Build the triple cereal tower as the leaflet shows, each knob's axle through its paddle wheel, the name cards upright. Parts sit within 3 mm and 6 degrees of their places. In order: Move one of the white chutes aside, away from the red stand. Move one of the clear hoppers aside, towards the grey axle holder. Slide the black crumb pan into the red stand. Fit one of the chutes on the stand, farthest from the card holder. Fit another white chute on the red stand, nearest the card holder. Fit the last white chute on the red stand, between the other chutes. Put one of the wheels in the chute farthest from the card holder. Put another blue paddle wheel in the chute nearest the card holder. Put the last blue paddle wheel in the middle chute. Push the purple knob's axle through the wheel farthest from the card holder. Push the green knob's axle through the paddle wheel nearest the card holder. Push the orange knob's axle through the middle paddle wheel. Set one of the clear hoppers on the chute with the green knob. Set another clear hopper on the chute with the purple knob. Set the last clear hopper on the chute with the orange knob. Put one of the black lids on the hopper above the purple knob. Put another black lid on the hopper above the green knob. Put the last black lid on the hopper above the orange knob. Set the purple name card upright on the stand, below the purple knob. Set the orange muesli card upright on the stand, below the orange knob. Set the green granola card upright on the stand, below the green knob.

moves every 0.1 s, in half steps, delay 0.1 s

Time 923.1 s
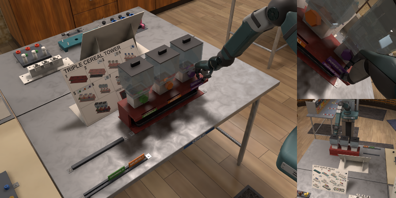C541 R556717532502599514442490581002t515535624i516559625m507545564e600597459

R516470490500502500500t500499500i500501500m500501504
R522470479m500500506
R526470467
R529470462i500501501m499499504
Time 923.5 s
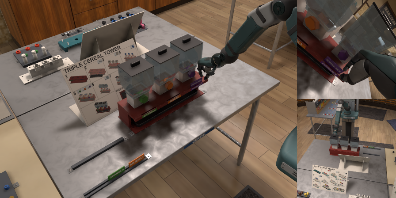C541 R560711529502599514443490581004t515534624i516560625m507544570e602592456

R522480473m499499503
Rt500499500m500500502
hold
R499504503500500500500
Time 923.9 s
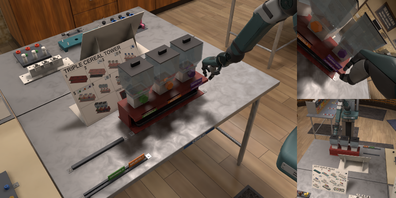C541 R563707524502599514443490582004t515533624i516561626m506544574e605586452

R500502500
hold
R497502497t500499501i499501500
R482504479494500502500
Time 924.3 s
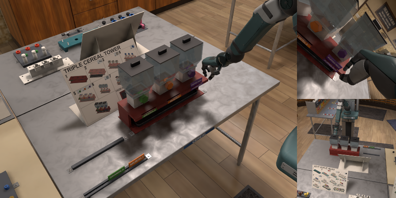C541 R563707525502599514443490582005t515533624i516561626m507544574e605586452

R462506454489500504500t500499500
R440508430485498506500
R425510417481496505500
R417512409478496504500
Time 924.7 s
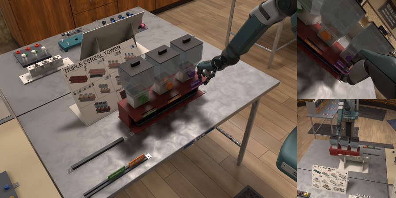C541 R554708514499600506443495582006t515532624i515562626m507544574e601585450

R413514408478498504500
R413514408479498501500
R411512409478496499500
R411512409480496499500
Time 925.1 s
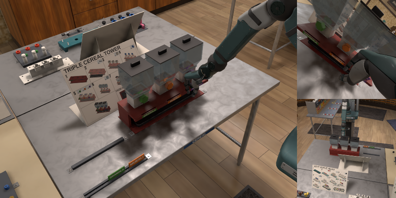C541 R537710495498600491441506580007t515531624i515562626m507544574e593585443

R411512409480498499500
R411514409480498497500
R411514409482500496500
R410514407482500496500
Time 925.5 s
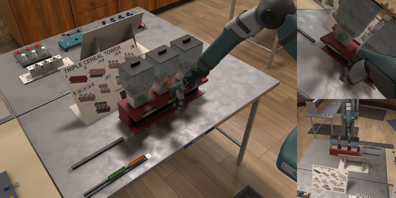C541 R520713477500597477440519577007t515531624i515562626m507544574e584587437

R411514409483500494500
R411514409485500493500
R411516409485500493500
R411516409486502490500
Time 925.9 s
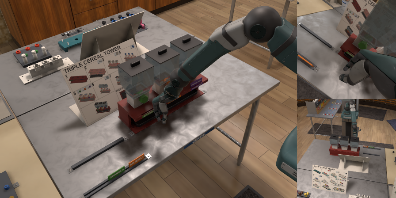C541 R502715458505594465441530575007t515531624i515562626m507544574e574593429

R414518410486502490500
R421524418488502492500
R431532429491504493500
R455544453493502494500
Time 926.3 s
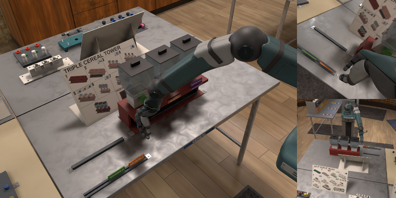C541 R485719441511590457444541572007t515531624i515562626m507544574e564604422

R478552476
R493540494
hold
hold
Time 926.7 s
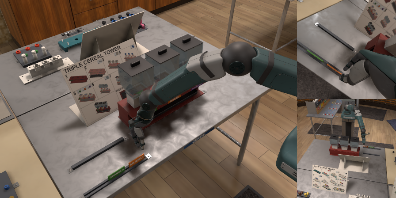C541 R481727436513588455446544572007t515531624i515562626m507544574e559614419

hold
R502532499
R502560499
R504566499
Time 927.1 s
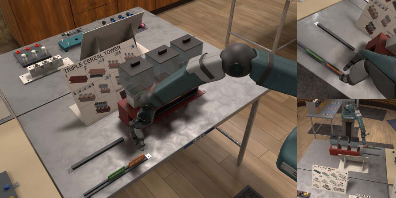C541 R481731436512589455446544572007t515531624i515562626m507544574e558615419

R504552499
R506540498
R505532496
R501520497
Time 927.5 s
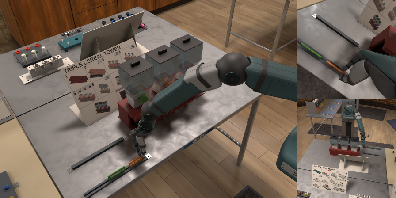C541 R482740436512589455446544572007t515531624i515562626m507544574e557623420

hold
hold
hold
Rt500505500i501494500
hold
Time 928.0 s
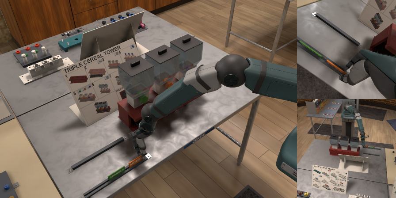C541 R482742435512589455446544572006t515532624i515562626m507544574e556625420

Ri501493500
Rt500504500i501493499
Rt500504500
Rt500502499
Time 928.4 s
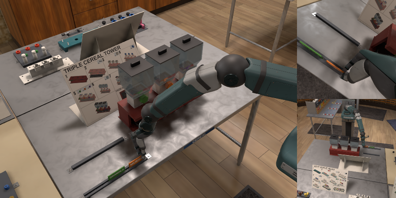C541 R482742435512589455446544572000t515536625i516555626m507544574e556625420

Rt501506498i501493498m500500498
Rt501507497i501491497m500500497
R500496500m500500497
R500486500t501507498i502490497m500500497
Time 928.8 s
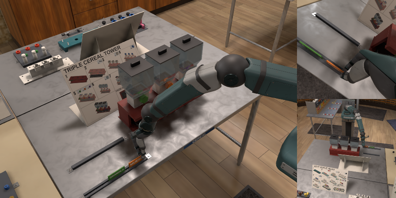C541 R482742436512589455446544572000t515537624i516554626m507544572e556625420

R502476499m500500497
R502474499m500500497
R502480499
Rt501507498m500500497
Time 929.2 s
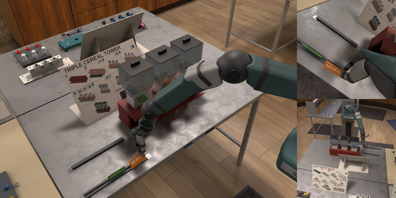C541 R482737435512589455446544572000t515538624i517552626m507544568e557621420

R500500500
hold
Rm500500497
R509494514501500504500
R527480539505500509500
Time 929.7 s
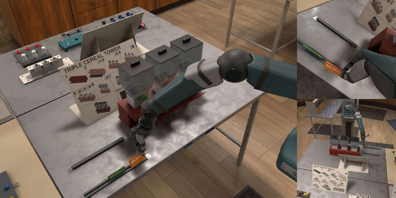C541 R482736435512589455446544572000t516538624i517553626m507544565e557620420

R548464566509502514500
R561454584513502517500
R568450592515502518500
R569450596517502517500
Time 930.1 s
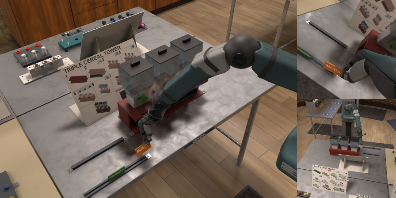C541 R490730447504592461443534575000t516538624i517553626m507544563e563609425

R570450598518504515500
R568450598518504515500
R568450598520504514500
R570450598521504511500
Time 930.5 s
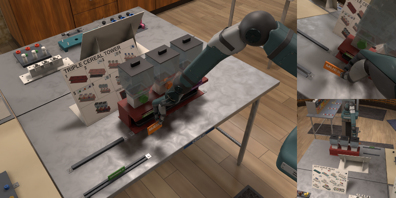C541 R503719467492596472442518579000t515538624i517553626m507544563e573596432

R570450598523506511500
R569452600523506511500
R566456599524506508500
R561458597524506506500
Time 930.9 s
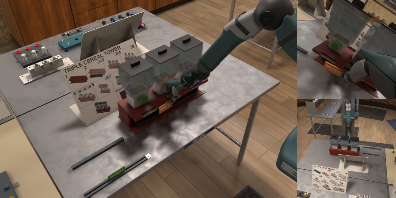C541 R517708487483598488444500583000t515538624i517553626m507544563e584588438

R550474584521504505500
R532502565516504503500
R515530546509502501500
R501546527
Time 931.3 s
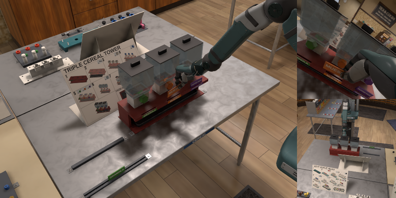C541 R526703504479598503447486584000t515538624i517553626m507544563e591586443

R497540516
R498522507
hold
hold
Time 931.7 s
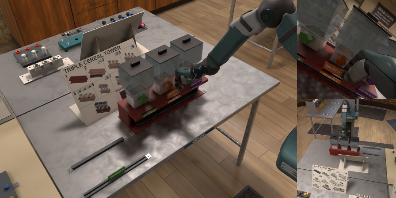C541 R526710508479598505447485584000t515538624i517553626m507544563e589592447

R503504501503502503500
R503508503505502507500
R503514503
R501516504
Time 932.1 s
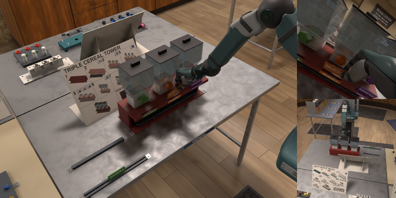C541 R526710509477597507448482584000t515538624i517553626m507544563e589593447

R501516502500500500500
R502512499
R501508497
R501506497
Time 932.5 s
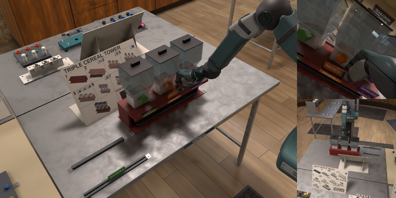C541 R527713509476597507449481584000t515538624i517553626m507544563e588595448

R499506498
R499508496
R499510496
R497510499
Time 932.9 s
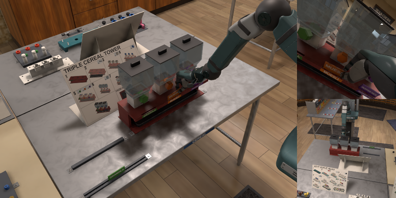C541 R527714509476597507449481584000t515538624i517553626m507544563e588595448

R499512503
R500516504497500499500
R500518506
R499518509497502499500
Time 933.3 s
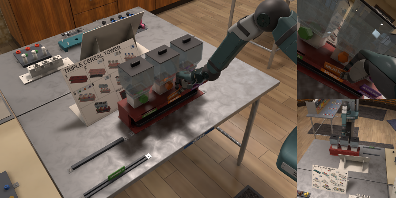C541 R526715509476597507449482584000t516538624i517552626m507544563e587596449

hold
hold
hold
R500506500
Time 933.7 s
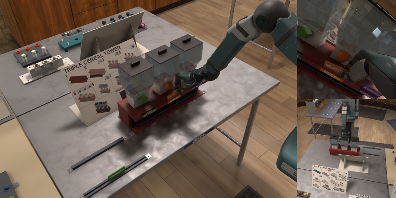C541 R526716510477597506449483584000t516538624i517552626m507544563e587597449

R500504500
R497502499499498498500
hold
R497504499
